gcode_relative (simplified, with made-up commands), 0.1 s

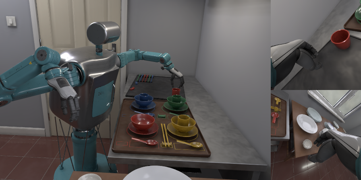R 331 -466 202, 0 0 -100, 94 -34 0, 48, tips 15 15 124, 21 78 126, 4 78 125. L 476 493 61, 0 0 -100, -98 -19 0, 29, tips 15 -24 125, 21 -69 125, 4 -69 125. Base. Camera 839 -992 553, -40 85 -34, 90 44 3

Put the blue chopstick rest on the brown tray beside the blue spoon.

T1 G91 G1 X0.0 Y0.0 Z0.0 A0.0 B0.0 C0.0 S48.0
T2 G91 G1 X0.0 Y0.0 Z0.0 A0.0 B0.0 C0.0 S29.5
M100 (base) -10.8 -3.3 0.9
